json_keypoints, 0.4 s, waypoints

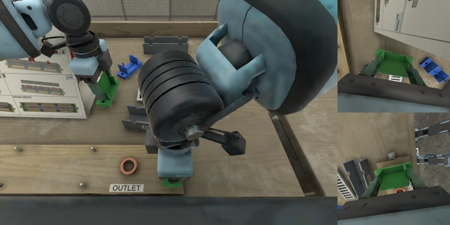R 305 -9 87, 0 0 -100, -100 0 0, 69. L 530 195 76, -1 0 -100, 100 -9 -1, 69. Base. Head 0 56. Camera 206 0 414, 56 0 -83, 0 -100 0
{"right": {"points": [304.7, -8.6, 207.1, 349.4, -9.1, 87.1, 260.4, -8.8, 87.0]}, "left": {"points": [530.8, 195.6, 195.8, 574.2, 191.4, 75.5, 485.6, 199.3, 76.1]}, "base": [0.0, 0.0, 0.000], "head": [0.000, 0.978]}

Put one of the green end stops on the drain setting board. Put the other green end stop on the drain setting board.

{"right": {"points": [303.9, -4.0, 181.0, 344.6, -3.2, 61.1, 263.4, -3.5, 61.0]}, "left": {"points": [530.4, 195.7, 196.2, 570.2, 191.7, 76.0, 489.4, 198.9, 76.4]}, "base": [0.0, 0.1, 0.000], "head": [-0.003, 0.978]}
